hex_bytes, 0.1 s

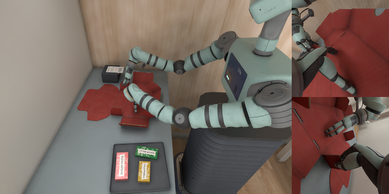R -122 665 888, -40 91 5, -12 0 -99, 0, tips 12 34 104, 15 44 105, 2 44 105. L -46 717 746, 0 100 -1, 3 -1 -100, 81, tips 13 23 96, 17 -103 95, 2 -106 93. Base. Camera 720, 1 66 75, 100 -2 0

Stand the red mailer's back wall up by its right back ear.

8328187D18007D97FEFFD800800800800800800800800800800800800800800800000800800800800800800800800800800800800
